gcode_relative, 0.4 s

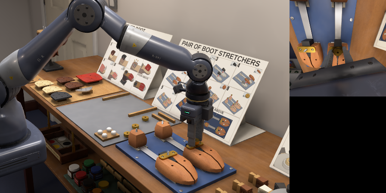R 487 -420 66, 0 -2 -100, 97 26 0, 33. Base. Camera -248 -1079 577, 59 72 -36, 78 -63 2

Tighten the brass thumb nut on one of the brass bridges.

G91 G1 X0.0 Y0.1 Z0.3 A0.1 B0.1 C-0.1 S0.2
